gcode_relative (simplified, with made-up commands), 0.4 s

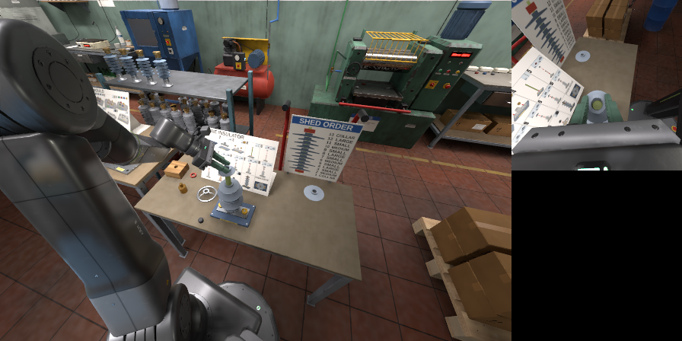R 184 -435 318, -61 -36 -70, -51 86 0, 29. Base. Head -62 45. Camera -132 -73 764, 33 -63 -71, -89 -46 0

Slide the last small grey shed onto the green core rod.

G91 G1 X0.5 Y-0.1 Z-10.3 A-0.2 B0.1 C0.0 S26.0
